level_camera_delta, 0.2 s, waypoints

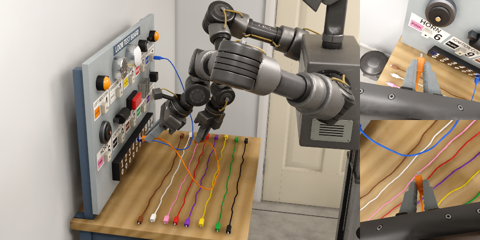R 76 785 1692, -35 92 16, 65 12 75, 13. L -87 622 1359, -66 74 13, 2 -16 99, 13. Base. Camera 890, 0 39 92, 100 0 0

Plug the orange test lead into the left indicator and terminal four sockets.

R460482388503455515487 L494433500502517501487 B500500500
